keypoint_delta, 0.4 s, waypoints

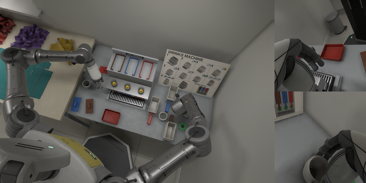R 354 1224 270, 0 100 0, 100 0 -4, 51, tips 13 17 134, 26 84 135, 7 84 135, -11 44 67. L -265 1068 441, 0 100 0, -48 0 88, 57, tips 13 -14 134, 26 -87 135, 7 -87 135, -11 -44 71. Base. Camera 1271, 0 94 33, 100 0 0

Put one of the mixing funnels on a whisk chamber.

R463450513516499497486499502t501515498i499493499m500492498r500501496 L500500500498499503502499495t500500500i500500500m500500500r500500500 B500500500
